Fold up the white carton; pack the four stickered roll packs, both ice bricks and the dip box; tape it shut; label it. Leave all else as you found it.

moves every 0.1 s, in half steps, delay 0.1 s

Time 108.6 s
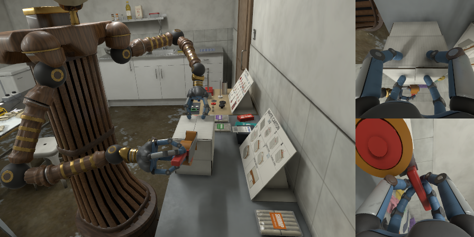C526 R490631431598500479484439423010t500485674i530501679m525514670r493499669e318641432 L514643547490585448580537546091t500554678i552496678m496443680r445498679e490544675

R498446498475500505500 Li493498499m507502499r500505501
R496446499475500505500 Li495499499m507502499
R497442504471500504500 Li495500500m507503500r501505501
R505418525457500506500 Li496500500m506503500r501505501
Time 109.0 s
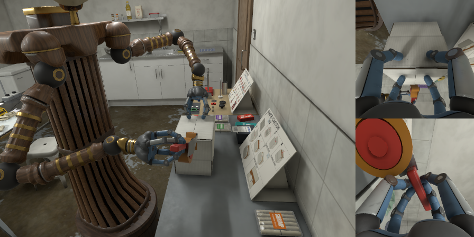C526 R490620431598500479487423438010t500485674i530501679m525514670r493499669e321631420 L514643547491585448580537547092t500554679i551497678m498443679r444498679e490544675

R511392552444500511500 Li497500500
R515388573438500514500 Li498500499m506503499r501505500
R517400585436500514500e630384414 Li498501500
R520414593436500514500e647392437 Li499501500m505503499
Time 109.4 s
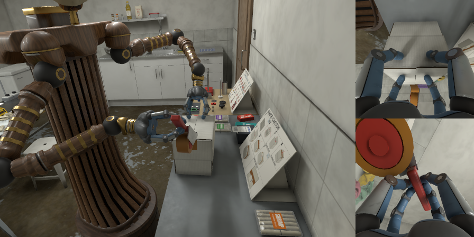C526 R492599441598500479494403475010t500484674i530501679m525514670r493498669e336611400 L514643547491585448580537547091t500554679i552498679m500444679r444499680e490544675

R521428600438500512500e646446477 Lr501505500
R521442602440502510500e639510516 Li499500500m504503500
R520456606440502510500e636544542 Li500500499r501505500
R522468608440500512500e634550558 Li501500500m504504500
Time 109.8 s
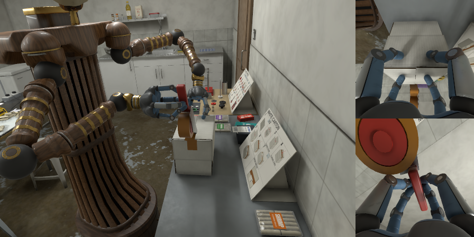C526 R497583462598500480505403524011t500483675i529502679m522514671r492496670e367598394 L514643546491585448580537547091t500554679i552499679m501444679r445500679e490544675

R524482610440500512500e628558573 Lr501505499
R523496614438502512500t500521485i457497470m480473481r522505483e621568593 Li502501501
R520506606442502511500e601562594
R516514591450500510500e586522568 Li502500500
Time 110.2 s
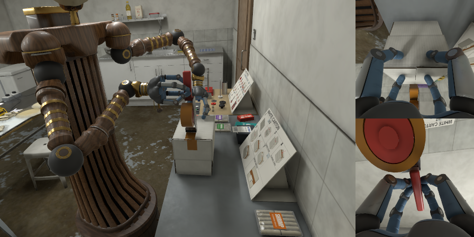C526 R502579487598500480514426566013t500482675i528503679m519514671r491494670e396610410 L514643546490585448580538547090t500554679i553500679m501445679r445500679e490544675

R510512560467500506500t500522485i458495471m483472480r523508482e562490534
R503504525486500502500e529488512 Li501500500
Ri459494472m486472480r524509482e502496498 Lm504504499r502504500
R494498497498498500500
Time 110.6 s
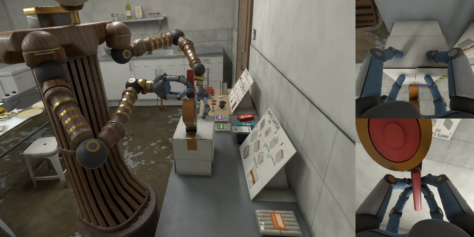C526 R505582501598500479518446582013t500482675i527504679m517515672r490493671e410612420 L514643546490585448580538546090t500554679i555500679m500444679r444500678e490544675

R496496497i459493472r524510481 Lm503504499r503504500
R498496500498500500500 Lm503504500
R503504504485500504500
R510514513465500507500t499522485i459492472m487472480r524511481
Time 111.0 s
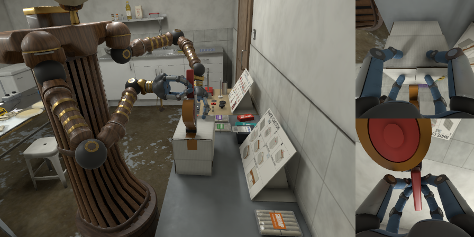C526 R505582501598500480517447583013t500482675i527504679m518515672r490493670e409612420 L514643546491585448580538547090t500554679i555500679m501445679r444501679e490544675

R508516513467500506500 Lr503503501
R501514506488500502500
R497510496506500501500t499522485i460491473m488472480r524512482 Lm503505500
R493508489516500498500 Lr503503500
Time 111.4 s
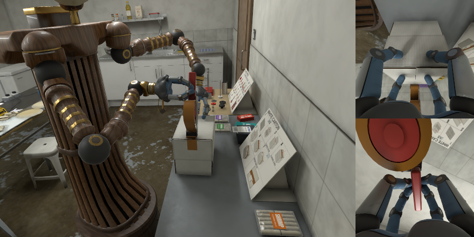C526 R507585503598500480519463591013t500482675i527504679m518515672r490493670e413607419 L514643547491585447580538547091t500554679i555500679m500444679r444500679e490544675

R494508485521500495500t499522485i460490472m489471480r524513481 Lm503505499
R496514485523500495500t499522485 Lm503505499r504502499
R496514487516500498500t498521486i459491472m487471480r524511481e476520497
Rt498520486i457492471m484471480r523508482e490506497
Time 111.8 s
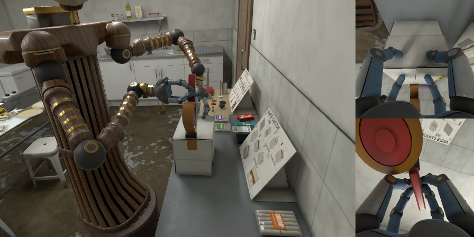C526 R506587501598500480518449584011t500484675i528503679m522515671r491497670e407614419 L514643546491585447580538547090t500554679i555500679m500445679r444501679e490544675

R498500500502500498500i455498469m477472481r521502484
Lm502505499
hold
R496498499508500497500
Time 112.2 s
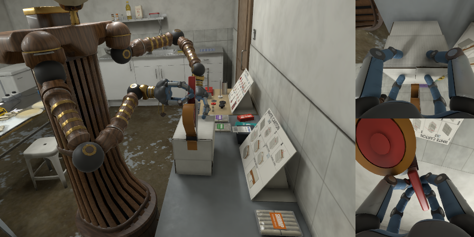C526 R506588500598500480518447583011t500484675i529502679m523514671r492497669e406615419 L514643546491585447580538547090t500554679i555500679m501445679r445501679e490544675

R498498500521500495500 Lr504501499
R498498500527500493500 Lm501506499
R498498502529500494500e484532516
R497498504523500495500
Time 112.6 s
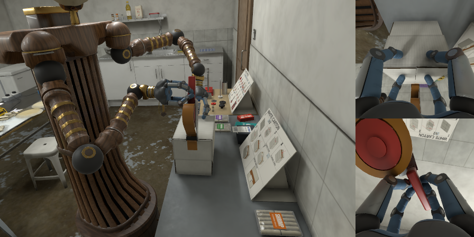C526 R506588499598500479516438577009t500484674i530501679m525514670r493498669e404619421 L514643546491585448580538547090t500554679i555500679m501445679r444501679e490544675

R497498504513500496500 Lr505501500
hold
hold
R497500504517498496500 Lm500505500r505500499
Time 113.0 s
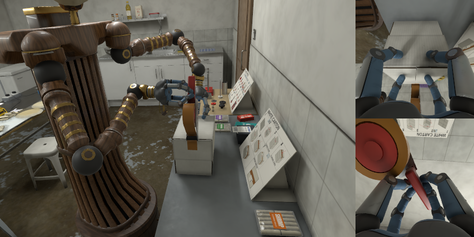C526 R506588499598500479516433573008t500485674i530500680m527513670r494499668e403620422 L514643546490585448580538547089t500554679i555500679m501446678r444501679e490544675

R497502504527498493500
R497502504529500494500 Lr506500499
R497504506529500494500e487534522 Lm500504500
R497506508525500495500 Lm499503501
